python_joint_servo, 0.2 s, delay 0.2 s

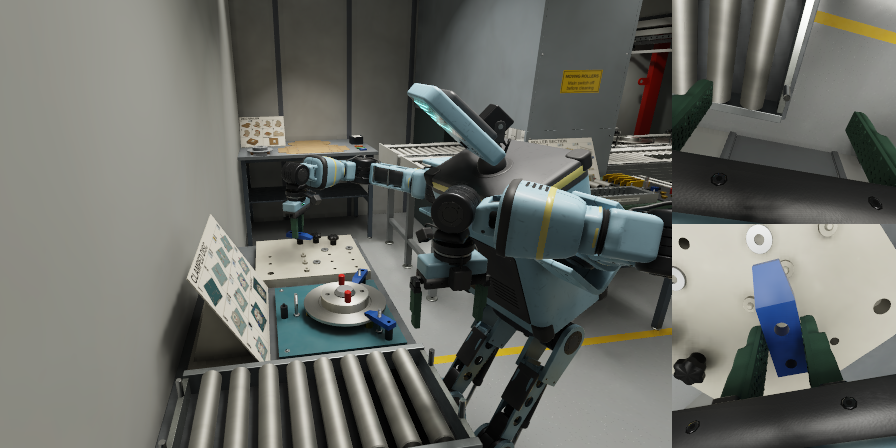R joints 115 73 -84 96 91 -97 68, 477 -473 108, 0 -1 -100, 71 70 0, 28. L joints 151 55 -111 113 -68 91 -50, 438 279 199, 0 1 -100, -97 23 0, 110. Torso joints 429. Base. Camera 886 806 622, -37 -86 -34, -92 40 -1
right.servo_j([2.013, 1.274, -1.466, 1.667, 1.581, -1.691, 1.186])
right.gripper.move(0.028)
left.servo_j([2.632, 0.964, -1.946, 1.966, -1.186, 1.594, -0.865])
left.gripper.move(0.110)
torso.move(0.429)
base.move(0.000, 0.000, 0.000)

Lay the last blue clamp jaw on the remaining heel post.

right.servo_j([1.997, 1.077, -1.436, 1.671, 1.581, -1.711, 1.240])
right.gripper.move(0.014)
left.servo_j([2.631, 0.965, -1.946, 1.968, -1.187, 1.594, -0.865])
